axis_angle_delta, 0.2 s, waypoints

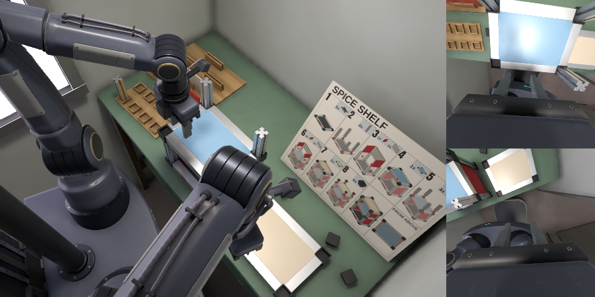R 303 -171 1144, 0 1 -100, 0 -100 -1, 42. L 318 159 1053, 0 0 -100, 29 -96 0, 42. Base. Camera 211 -342 1746, 22 49 -85, 92 -40 0

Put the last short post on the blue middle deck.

right position: 0.0 0.0 0.0; rotation: -0.89 -0.46 0.07 0.1
left position: -1.2 4.0 -1.4; rotation: 0.15 -0.08 0.99 0.6
base: 0.0 0.0 0.0
